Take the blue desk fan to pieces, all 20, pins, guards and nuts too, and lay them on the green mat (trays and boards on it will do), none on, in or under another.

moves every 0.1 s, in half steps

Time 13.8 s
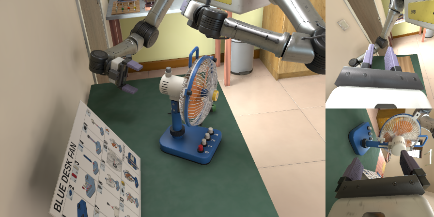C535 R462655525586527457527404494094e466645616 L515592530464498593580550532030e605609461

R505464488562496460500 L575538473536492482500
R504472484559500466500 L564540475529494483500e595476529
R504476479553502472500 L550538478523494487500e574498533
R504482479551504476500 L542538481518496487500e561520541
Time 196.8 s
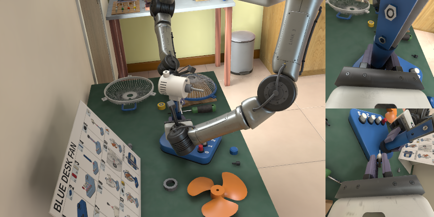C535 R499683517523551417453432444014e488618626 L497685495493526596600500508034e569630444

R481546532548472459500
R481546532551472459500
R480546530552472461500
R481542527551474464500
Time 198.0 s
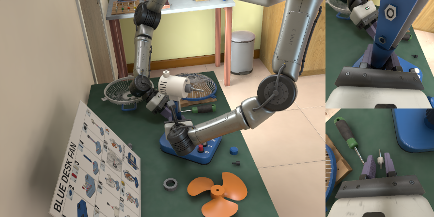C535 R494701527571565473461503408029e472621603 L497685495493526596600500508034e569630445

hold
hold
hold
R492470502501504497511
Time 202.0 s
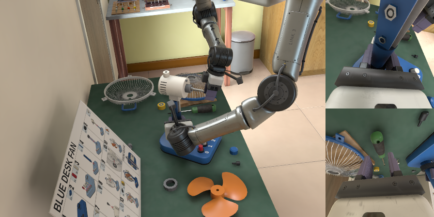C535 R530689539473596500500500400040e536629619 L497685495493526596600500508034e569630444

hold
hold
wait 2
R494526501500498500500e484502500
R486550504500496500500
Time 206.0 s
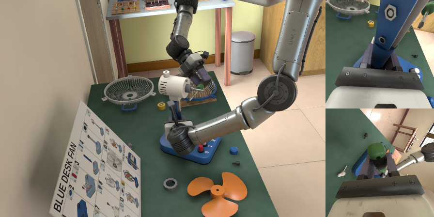C535 R526668531551561439558423472032e518618637 L497685495493526596600500508034e569630444

R500500500
hold
hold
hold
R487490501501498502500
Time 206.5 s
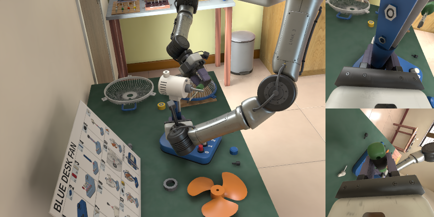C535 R526668531551561439558423472032e518618637 L497685495493526596600500508034e569630444

R472480504503496501500
R462472506503496501500
R462472506504496502500
R469480499
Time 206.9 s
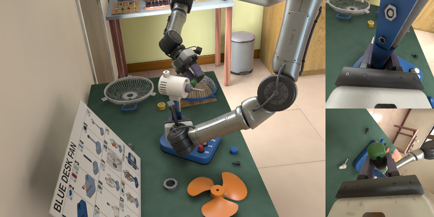C535 R519663533552563441559425472032e512617638 L497685495493526596600500508034e569630444

R482490492
R491498489
R494500490
R495500491
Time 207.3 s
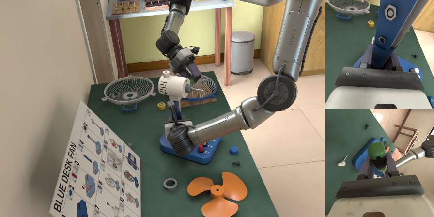C535 R516662531552563442559425471032e510618636 L497685495493526596600500508034e569630444

R495500491
R496500489
R496500489
R496500489
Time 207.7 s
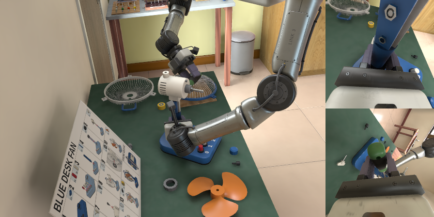C535 R516662530552563442560425472032e509619635 L497685495493525597600499508034e569630445

hold
hold
R497500490501500502500
R498500492508500514500
R498500492514500529500
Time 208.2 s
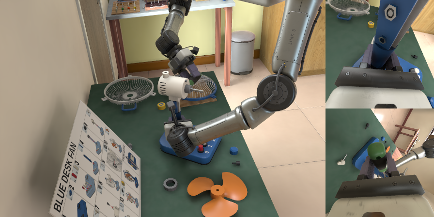C535 R516662530549566443562428470032e510619635 L497685495493525597600499508034e569630445

R498500492518500536500
R496500493516500537500
R496500493516498537500
R496500493516498537500
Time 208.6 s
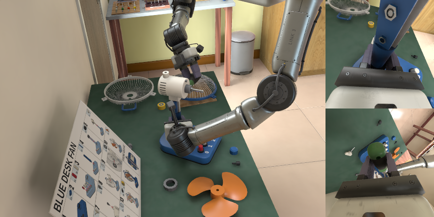C535 R516662530533581451576447463032e514621633 L497685495493525597600499508034e569630445

R496500493516498537500
R496500493516498537500
R496500493516498537500
R496500493516500537500
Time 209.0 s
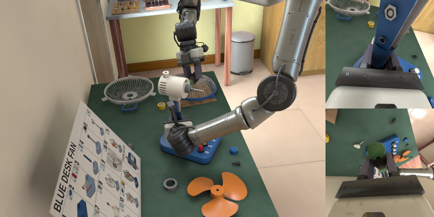C535 R516662530507593464588477458032e520625628 L497685495493525596600499508034e569630445

R497498495516500537500
R496498493516498537500
R496498493517498538500
R496500493517498538500
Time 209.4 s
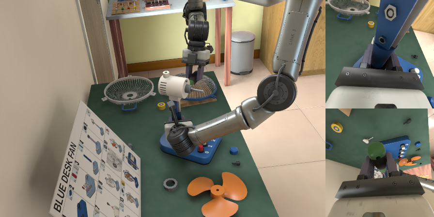C535 R516662530483596477590505456032e526629622 L497685495493525597600500508034e569630445

R496498493517498538500
R494498494517498538500
R496498493517498538500
R496498493517498538500
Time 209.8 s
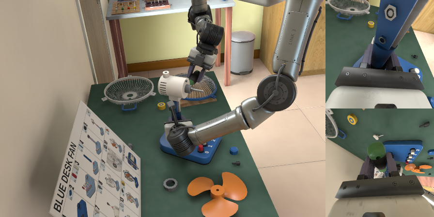C535 R516662530461591488586531458032e531632616 L497685495493525597600499508034e569630445

R496498493517498538500
R496498493516496537500
R496498493516496537500
R496498493516498537500
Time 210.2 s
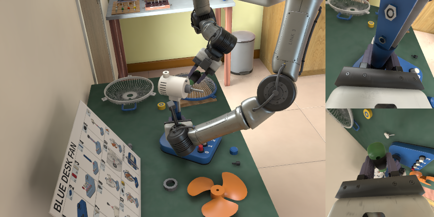C535 R516662530439579499574557465032e534634611 L497685495493525597600499508034e569630445

R495498491516498537500
R496498493516496537500 L501500502
R496498493516496537500
R498498492516498537500
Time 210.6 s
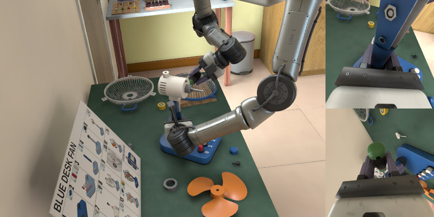C535 R516662530418557508554580475032e535635606 L497685495493525597600499508034e569630445

R498498492516498537500
R498498492515498535500
R496498493510496522500
hold
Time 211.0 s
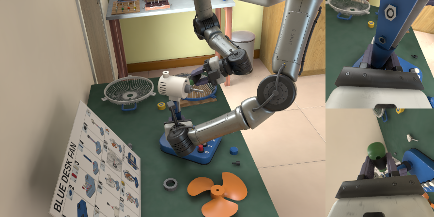C535 R516662530408537514535592484032e536636602 L497685495493525597600499508034e569630445

hold
hold
R510500517495498499500e525488527
R518504536485500495500e553472552
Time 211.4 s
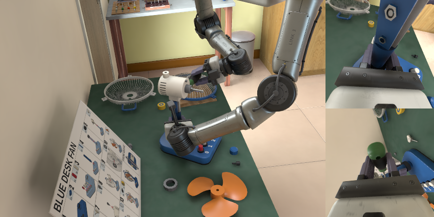C535 R517662532408538513536592483032e537636603 L497685495493526596600500508034e569630445

R524514537465508483500e578460559
R516526521446516471500e564464546
R513540506438522464500
R509550504439526461500
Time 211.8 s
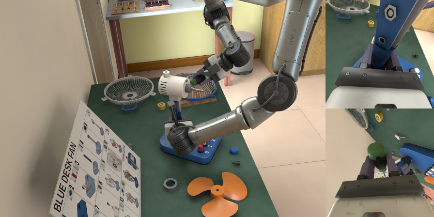C535 R520668536420559505548570447032e549629613 L497685495493526596600500508034e569630444

R511558507444532458500
R515564510447536456500
R516572512454542455500
R516576512457546453500
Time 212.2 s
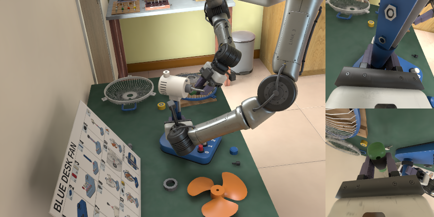C535 R523682538443582499544529415032e550626618 L497685495493526596600500507034e569630444

R515580510466552453500
R515580510474554455500e509502488
R514568504483554459500
R510554501490548467500
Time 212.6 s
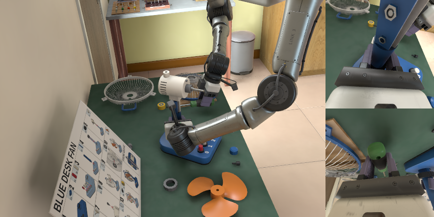C535 R525697540467595499516505401032e553626616 L497685495493526596600500508034e569630444

R506542499495528480500
R502536499499510494515
R498520501
R500506500
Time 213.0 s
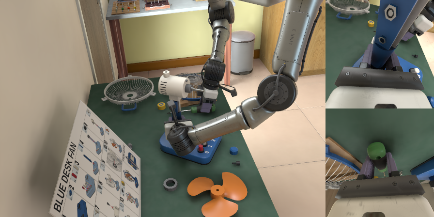C535 R526704539476597501503502400032e554628612 L497685495493526596600500508034e569630445

hold
hold
hold
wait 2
R503464501
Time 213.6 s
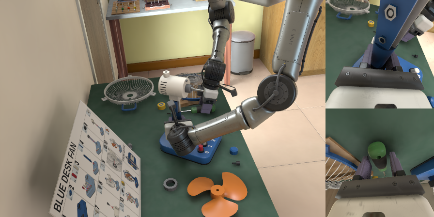C535 R526704539476597501504502400047e554627612 L497685495493526596600500508034e569630445

R505430497498498501472e510486522
R501428481485490518500e506484527
R490446459474480538500e499488526
R482450441466472549500
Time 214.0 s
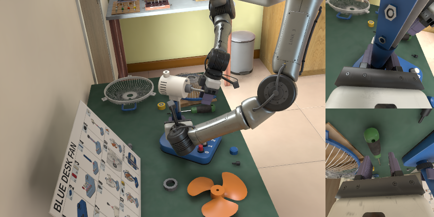C535 R526692537468594493509496400042e555625617 L497685495493526596600500507034e569630444

R471446429463468551500
R461440428464464550500
R453436430463462549500e445512513
R447434436463460549500e428514519
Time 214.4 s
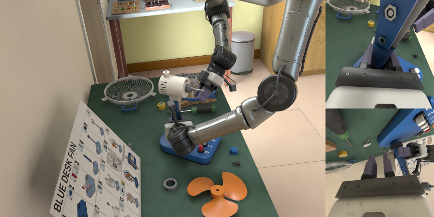C535 R518679521441568457540478411019e549626620 L497685495493526596600500508034e569630444

R445436444462458547500
R446442450460460543500
R451450454458460540500
R461460456458462536500e401510499
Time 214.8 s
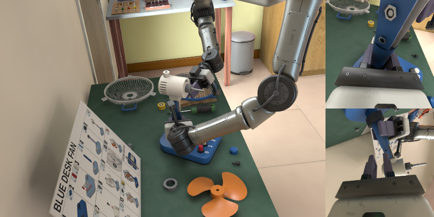C535 R507667510442532425571474434019e532628623 L497685495493526596600500508034e569630444

R472470459460466530500e388510486
R480482465466474522500e405510476
R486490471475484512500
R493496483487492505500
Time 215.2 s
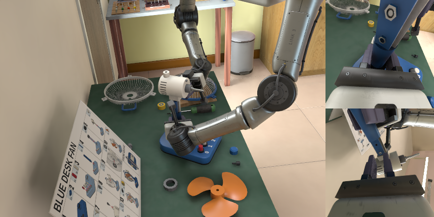C535 R502663503454505411585475454019e514630619 L497685495493526596600500507034e569630444

hold
hold
hold
hold
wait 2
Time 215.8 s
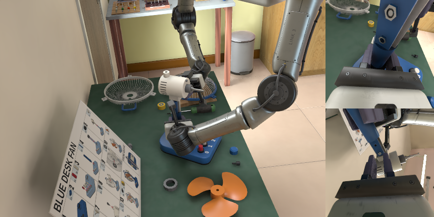C535 R502662502456501410587474457019e512630618 L497685495493526596600500507034e569630444

R493498483
R484498468498500501481
R480498465
R485500474500500500500
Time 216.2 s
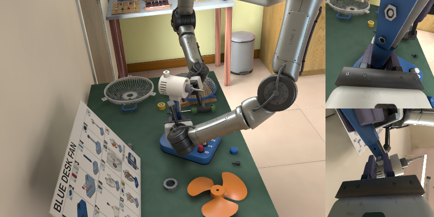C535 R499662497456500410587474457019e511632614 L497685495493526596600500507034e569630445

R493500488
R497500495
hold
hold
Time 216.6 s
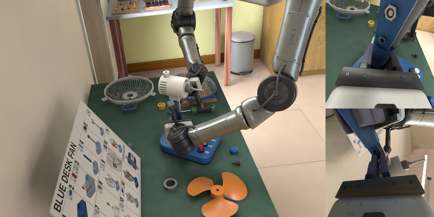C535 R498662495456501410587474457007e511633613 L497685495493526596600500508034e569630444

hold
hold
Re486500496
Re458496492
Re435494484
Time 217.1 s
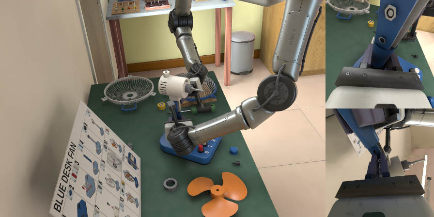C535 R498662495456501410586474457007e508632612 L497685495493526596600500508034e569630445

Re426492480
Re426490476
Re427488470
Re430486466
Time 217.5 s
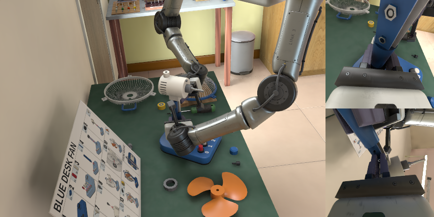C535 R498662495456501410587474457007e493630607 L497685495493526596600500508034e569630445

Re432486463
Re437484458
Re439484454
Re442482451
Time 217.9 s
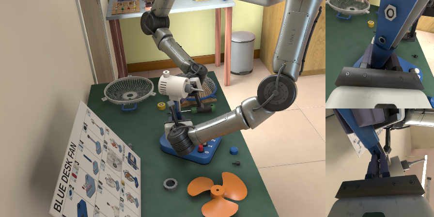C535 R498662495456501410587474457007e480627599 L497685495493526596600500508034e569630445

Re445482449
Re449480444
Re460482451
hold
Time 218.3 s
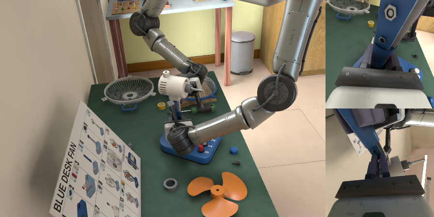C535 R498662495456501410587474457007e469623589 L497685495493526596600500508034e569630445

hold
hold
R500500500503500505500
R500500500520500539500
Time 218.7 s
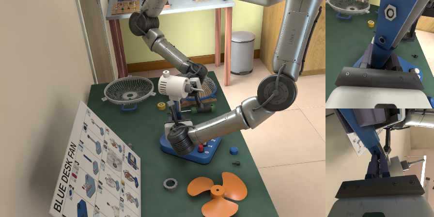C535 R498662495456501410588479457007e469623588 L497685495493526596600500508034e569630445

R500500500537500576500e493498488
R499500498547500598500
R499500498549500601500e489494485
R499500498550500603500
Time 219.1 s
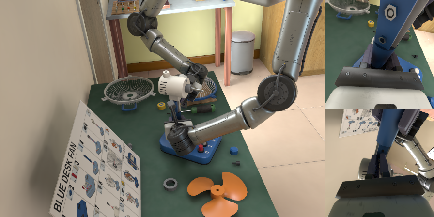C535 R499662495456500410577552462007e467622586 L497685495493526596600500508034e569630445

R497500499552500602500e489494485
R498500501552500602500
R498500501551500605500e488494484
R500500500551500605500
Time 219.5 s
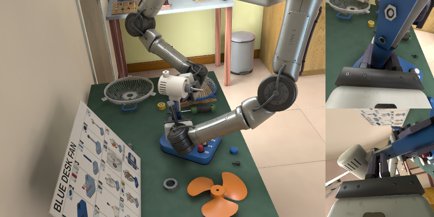C535 R499662495456500410527596487007e465621583 L497685495493526596600499508034e569630444

R499500498553500604500e490492483
R497498499552500602500
R498498501550500603500e489492481
R498498501550500603500
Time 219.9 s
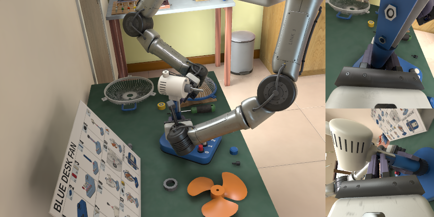C535 R498662495456500410455586523007e463620579 L497685495493526596600499508034e569630445

R499498498550500603500e490492478
R497498499550500603500
R499498498550500603500e489490476
R500498500550500603500
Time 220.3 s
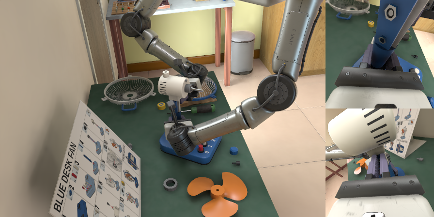C535 R498662495456500410412522543007e461618575 L497685495493526596600499508034e569630445

R499498498551500605500e498498497
R500498500550500603500
R500498500550500603500
R499498498550500603500e501502506
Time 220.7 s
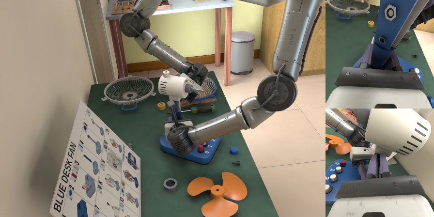C535 R499662495456500410432435533007e461618573 L497685495493526596600500508034e569630445

R499498498550500603500
R500498500550500603500
R499498498550500603510e489490476
R499498498549500597500
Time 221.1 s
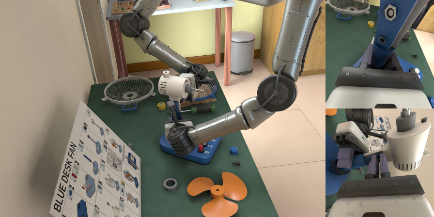C535 R498662495456500410496400502007e461618572 L497685495493526596600500508034e569630445

R500498500542500585500
R500500500525500552500
R500500500511500519500
R500500500504500502500
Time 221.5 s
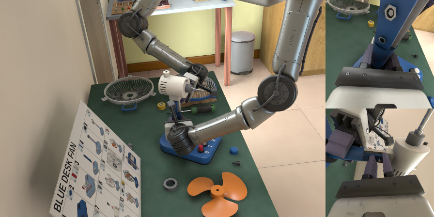C535 R498662495455500410527405486017e460617570 L497685495493526596600500507034e569630444

hold
hold
hold
R500502500481500463500e500500504
R500500500462500422500
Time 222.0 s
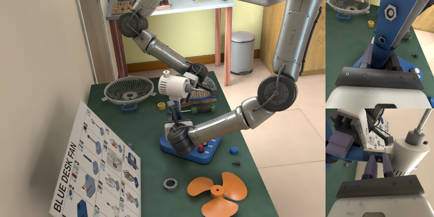C535 R498662495456501410518402490017e460617570 L497685495493526596600500508034e569630444

R500500500454500404500
R501500502450500402500e507508524
R500500500450500402500
R500500500451500399500
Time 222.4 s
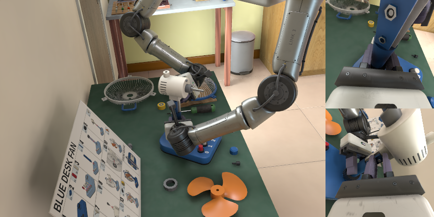C535 R498662495456500410451416524017e461618575 L497685495493526596600500508034e569630444

R500500500451500399500e507506521
R500500500452502401500
R500500500452502401500e507506517
R501500502452500401500
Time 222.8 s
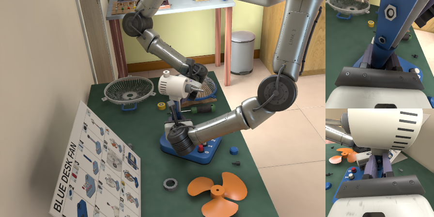C535 R498662495456501410412480543017e463620579 L497685495493526596600500508034e569630444

R500500500450500402500
R500500500449500400500e509506516
R500500500451500399500
R498500501452500401500e507504512
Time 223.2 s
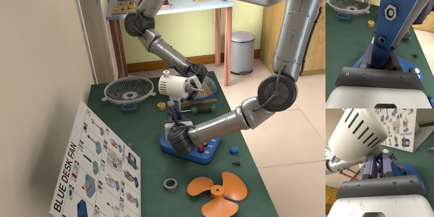C535 R498662495456500410421548539017e465621583 L497685495493526596600500508034e569630444

R500500500452502401500
R499500498452502401500e509504511
R500500500451500399500
R500500500449500400500e507504512
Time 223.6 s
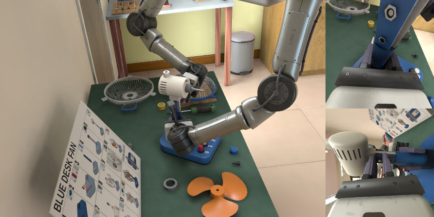C535 R498662495456501410476596512017e467622586 L497685495493526596600500508034e569630445

R501502502451500399500
R502500499452500401500e508504509
R500500500452502401500
R500500500452502401500e508504509
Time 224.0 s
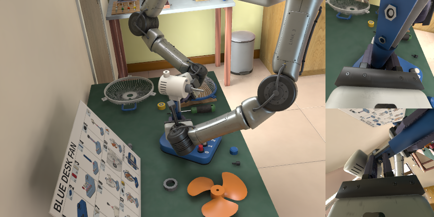C535 R498662495456500410553581474017e469623588 L497685495493526596600500508034e569630445

R500500500451500399500
R499498498449500400500e507502508
R500500500450500402500
R503500501452500401500e507504508
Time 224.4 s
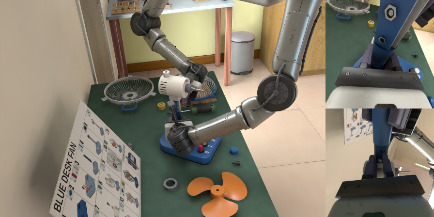C535 R498662495456500410589514456017e470624590 L497685495493526596600500508034e569630445

R501500502451500399500
R500500500452500401483e506502506
R500500500455500406500
R499500498460500419500
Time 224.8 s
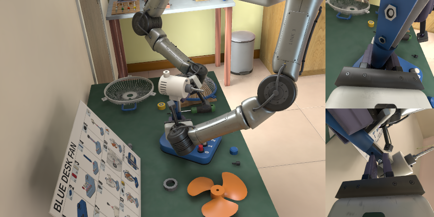C535 R498662495456501410572440464016e472624592 L497685495493526596600500508034e569630445

R500500500476502449500
hold
R500500500498500497500
hold
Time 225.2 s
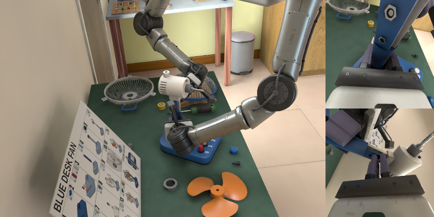C535 R498662495456501410556422472007e473625593 L497685495493526596600500507034e569630445

hold
hold
R500500500519500542500e493498492
R500500500541500583500
